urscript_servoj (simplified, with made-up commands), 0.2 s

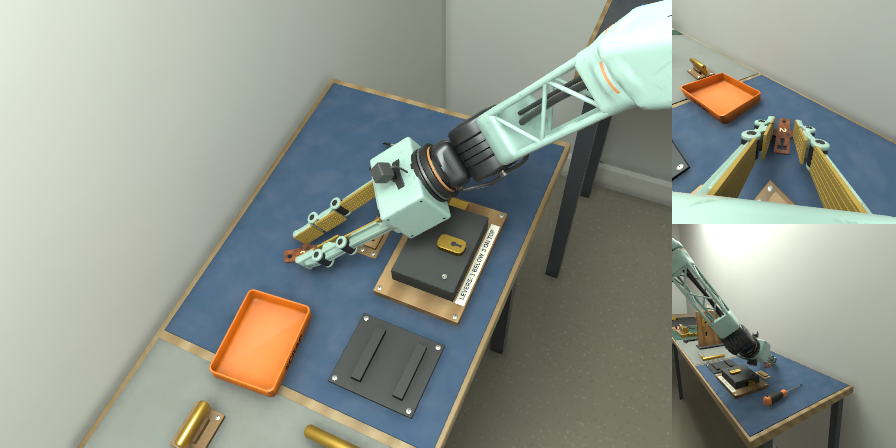R joints 19 63 82 99 43 41, 1120 -141 28, 70 47 -54, 56 -83 0, 38. Torso joints 146. Camera 683 345 990, 35 -46 -82, -88 -45 -13
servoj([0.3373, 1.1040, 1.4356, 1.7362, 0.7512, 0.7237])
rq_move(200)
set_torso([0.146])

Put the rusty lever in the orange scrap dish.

servoj([0.3355, 1.0824, 1.4358, 1.6973, 0.7490, 0.7677])
rq_move(255)
